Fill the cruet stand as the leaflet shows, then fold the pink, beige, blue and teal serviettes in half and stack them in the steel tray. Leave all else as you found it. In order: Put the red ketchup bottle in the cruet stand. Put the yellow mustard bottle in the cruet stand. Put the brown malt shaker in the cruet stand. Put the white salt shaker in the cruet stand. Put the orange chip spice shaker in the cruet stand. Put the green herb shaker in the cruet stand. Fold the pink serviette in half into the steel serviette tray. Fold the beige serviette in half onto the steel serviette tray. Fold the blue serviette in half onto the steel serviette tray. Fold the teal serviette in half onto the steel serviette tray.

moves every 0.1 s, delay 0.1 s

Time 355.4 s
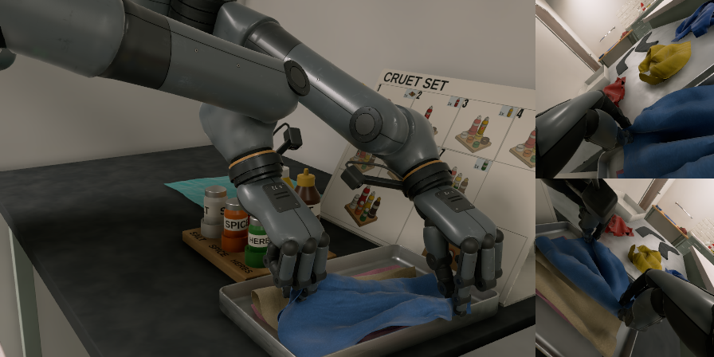C516 R508583420496600507562508422000t516542622i524554623m506545563r486543556e441497373 L558585420509599487447516583000t516462624i524447626m506456572r487459564e475504490

Lt501495499
hold
hold
L500499501t501492498i500506498m500500501
L500495501t501488496i499510496m500500499
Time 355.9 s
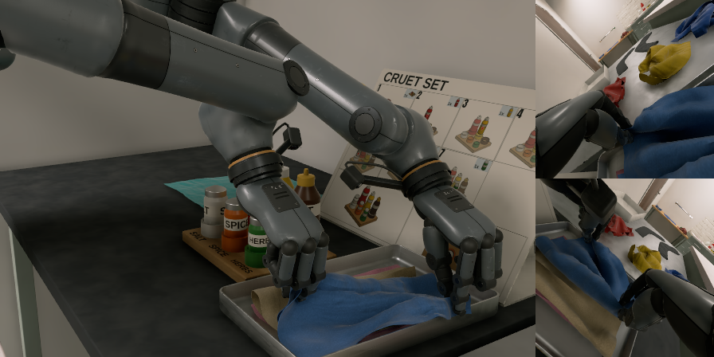C516 R508583420496600507562508422000t516542622i524554623m506545563r486543556e441497373 L558584419509599487447515583000t516462624i524448625m506456573r487459564e475504490

R500500500 L500489501t502482494i499516493m500500497r500500497
L500485501t503479493i499518492
L499482501500501500500m500500497
L498482502m500500497r500500497
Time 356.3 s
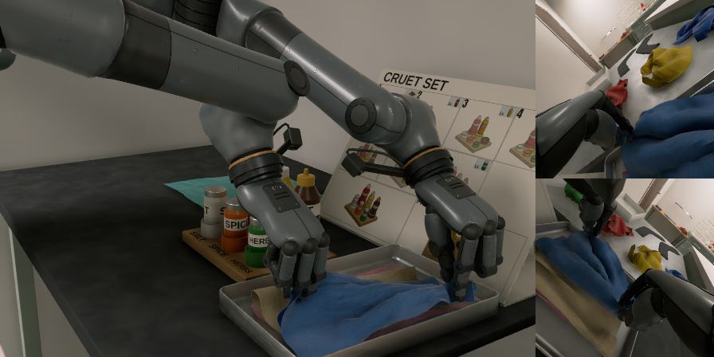C516 R508583420496600507562508422000t516542622i524554623m506545563r486543556e441498373 L558579420508599488447515583000t514460624i524450625m506456569r487459562e477500495

L498482504m500500497e506482513
L497483505501501501500m500500497r500499497e505482511
L496483506m500500497r500499497e505483511
L496483505501501501500
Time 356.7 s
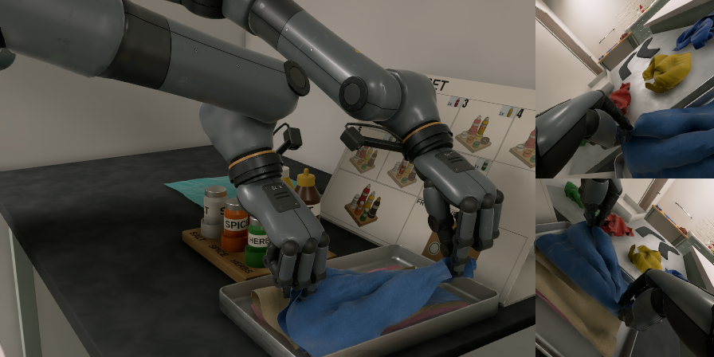C516 R508583420496600507562508422000t516542622i524554623m506545563r486543556e441498373 L557572422508599489448514584000t514459624i524450625m506456565r487458558e479492500

L496483505501501501500m500499498r500499498
L496483505502501501500
L496485507502501501500
L496486508501501501500
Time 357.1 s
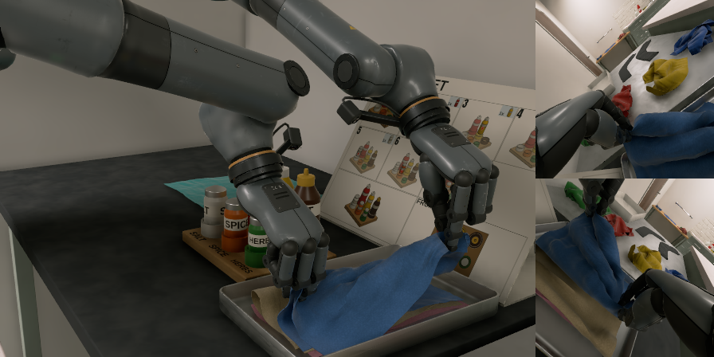C516 R508583420496600507562508422000t516542622i524554623m506545563r486543556e441497373 L556565425507599491449511585000t514459624i524450625m506455564r486457556e480486505

L494491511501502501500
L492493512502502501500
L491495514502501501500
L491497514502501502500
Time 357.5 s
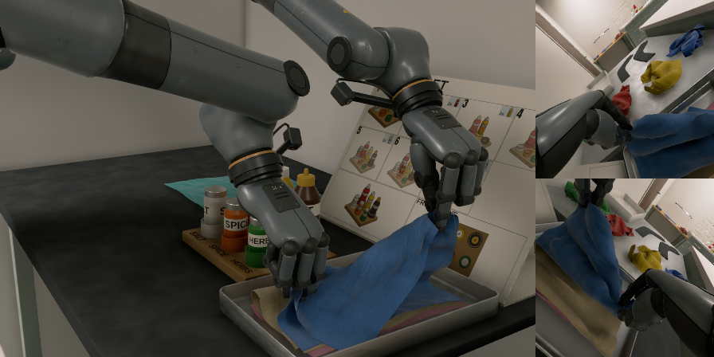C516 R508583420496600507562508422000t516542622i524554623m506545563r486543556e441497373 L552561430505600493451509586000t513459624i524450625m506455564r486457556e479481511

L491499515502502502500
Re500500500 L491500515502502501500e498492511
L491502514502501501500
L491503514502501502500
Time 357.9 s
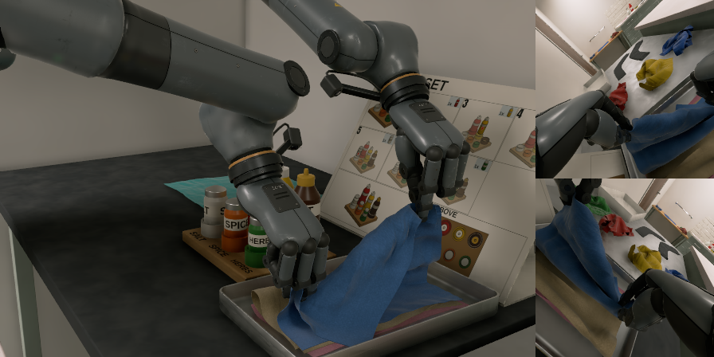C516 R508583420496600507562508422000t516542622i524554623m506545563r486543556e441498373 L548562437503600496452505588000t513459624i524450625m506455564r486457556e478478517

L491505514502501502500
L491506514503501502500
L492507514
L492508513502500501500
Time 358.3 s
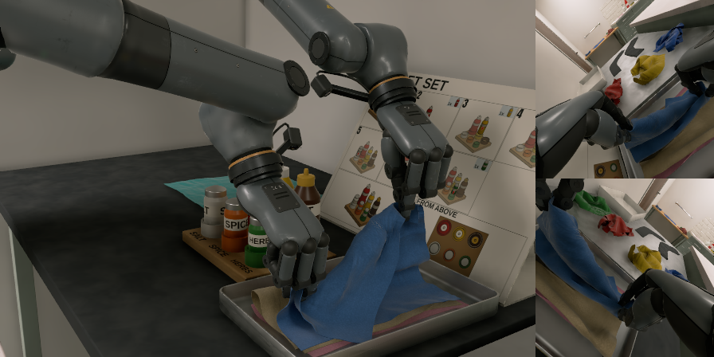C516 R508583420496600507562508422000t516542622i524554623m506545563r486543556e441497373 L545564443501600499454501589000t513459624i524450625m506455564r486457556e477477521

L493509512502500502500
L494509510502501502500
L496508508
L497507506501500500500
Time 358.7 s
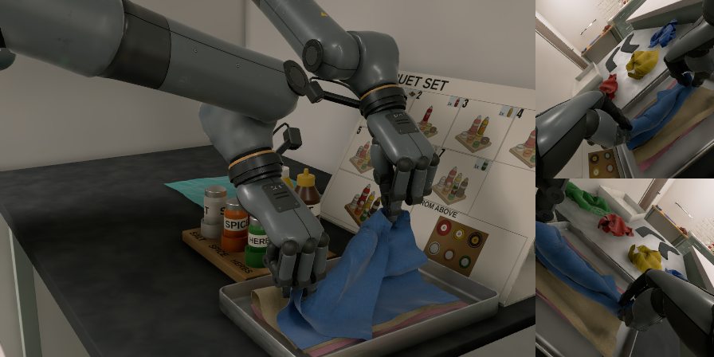C516 R508583420496600507562508422000t516542622i524554623m506545563r486543556e441497373 L542568448499600502454498589000t513459624i524450625m506455564r486457556e476478524

L498504504501500500500
L498502503
hold
hold
